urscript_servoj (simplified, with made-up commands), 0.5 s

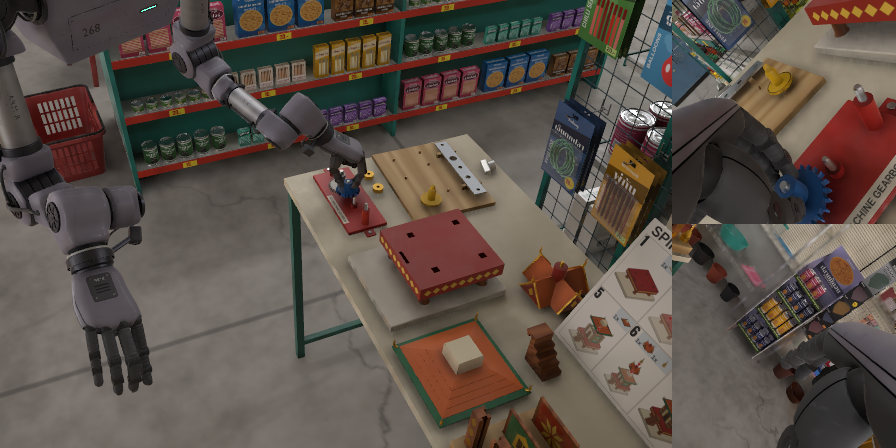R joints 6 6 115 -15 -72 6, 517 -362 267, 18 -28 -94, 96 -16 23, 96, tips 15 -12 123, 26 105 124, 5 106 125, -16 106 122, -40 102 103. L joints -26 6 105 -27 -56 60, 314 374 55, 2 1 -100, -70 -71 -2, 12, tips 15 -33 124, 22 -61 125, 5 -58 125, -12 -43 56, -28 -41 51. Torso joints 537. Base. Camera 1129 -597 1065, -49 56 -67, 75 67 1
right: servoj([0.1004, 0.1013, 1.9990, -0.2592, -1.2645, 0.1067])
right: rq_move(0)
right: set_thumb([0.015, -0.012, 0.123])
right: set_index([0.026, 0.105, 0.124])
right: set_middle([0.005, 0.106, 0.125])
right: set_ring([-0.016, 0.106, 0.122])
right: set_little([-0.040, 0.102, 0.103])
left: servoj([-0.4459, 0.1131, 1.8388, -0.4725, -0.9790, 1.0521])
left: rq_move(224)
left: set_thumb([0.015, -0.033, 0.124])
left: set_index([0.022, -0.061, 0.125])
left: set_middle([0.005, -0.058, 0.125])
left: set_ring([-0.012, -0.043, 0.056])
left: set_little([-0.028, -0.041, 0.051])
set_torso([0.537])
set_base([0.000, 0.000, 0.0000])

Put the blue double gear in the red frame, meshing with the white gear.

left: servoj([-0.4846, 0.1732, 1.8489, -0.3507, -0.8612, 0.9026])
left: rq_move(254)
left: set_thumb([0.017, -0.053, 0.117])
left: set_index([0.021, -0.051, 0.122])
left: set_middle([0.005, -0.049, 0.121])
left: set_little([-0.028, -0.041, 0.050])
